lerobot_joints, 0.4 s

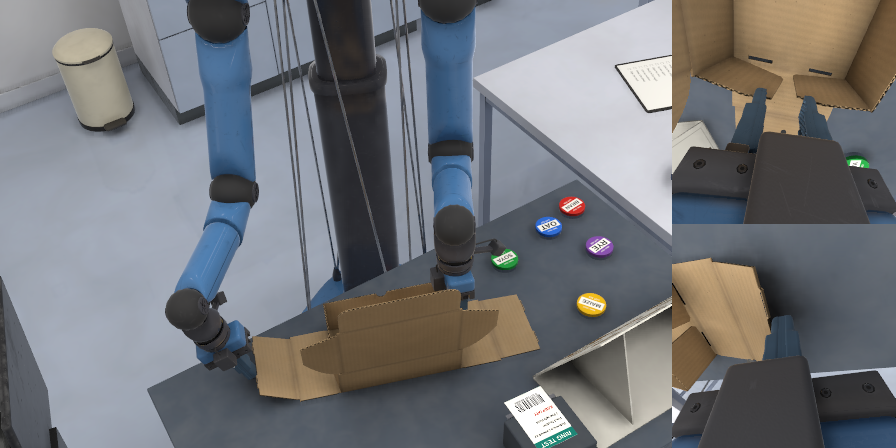R joints 10 15 82 19 -104 -17, 508 -218 41, -6 34 -94, 18 -92 -34, 0. L joints -3 -2 114 0 -109 -76, 422 196 87, 5 0 -100, -98 -19 -5, 37. Torso joints 704. Base. Camera 1525 112 1412, -72 -8 -69, -1 99 -11
{"right_j1.pos": 9.9, "right_j2.pos": 15.0, "right_j3.pos": 82.2, "right_j4.pos": 19.3, "right_j5.pos": -103.8, "right_j6.pos": -17.1, "right_grip.pos": 0, "left_j1.pos": -3.3, "left_j2.pos": -1.9, "left_j3.pos": 114.0, "left_j4.pos": -0.2, "left_j5.pos": -109.2, "left_j6.pos": -76.1, "left_grip.pos": 39, "t1.pos": 703.5, "forward.pos": 0.0, "left.pos": 0.0, "turn_left.pos": 0.0}

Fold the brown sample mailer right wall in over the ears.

{"right_j1.pos": 9.6, "right_j2.pos": 15.3, "right_j3.pos": 81.4, "right_j4.pos": 19.2, "right_j5.pos": -103.3, "right_j6.pos": -16.9, "right_grip.pos": 0, "left_j1.pos": -2.8, "left_j2.pos": -1.1, "left_j3.pos": 110.4, "left_j4.pos": 0.1, "left_j5.pos": -109.2, "left_j6.pos": -76.4, "left_grip.pos": 31, "t1.pos": 702.8, "forward.pos": -0.1, "left.pos": -0.1, "turn_left.pos": 0.0}
